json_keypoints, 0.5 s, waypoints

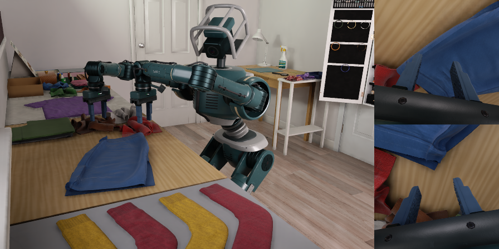R 535 -216 919, 0 -1 -100, 97 26 -1, 51. L 407 -39 931, 0 3 -100, 95 31 1, 45. Base. Camera 1070 1153 1337, -57 -77 -30, -81 59 1
{"right": {"points": [535.9, -215.1, 1039.3, 500.8, -225.4, 919.5, 569.8, -206.9, 919.0]}, "left": {"points": [406.2, -42.3, 1051.2, 437.9, -29.1, 931.6, 375.6, -49.3, 930.8]}, "base": [0.0, 0.0, 0.000]}

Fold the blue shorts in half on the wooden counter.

{"right": {"points": [530.2, -214.7, 1028.2, 500.8, -235.9, 908.4, 558.8, -194.3, 908.1]}, "left": {"points": [388.1, -82.6, 1036.0, 420.7, -78.0, 916.1, 355.4, -82.2, 916.0]}}
